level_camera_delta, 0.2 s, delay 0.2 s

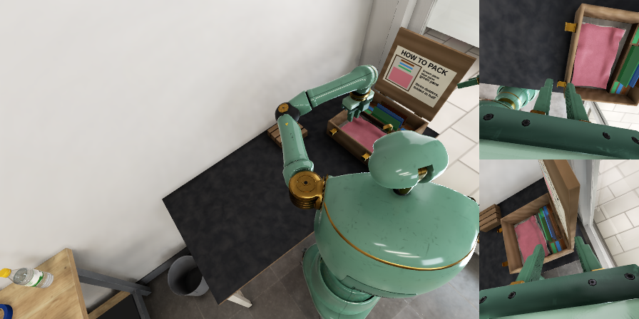R 728 845 790, -37 76 53, 90 15 41, 50. L 309 900 736, 0 100 0, 88 0 48, 22. Base. Camera 1203, -16 83 54, 98 19 0

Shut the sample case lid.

R524490526507502504500 L500500500500500500500 B500500500
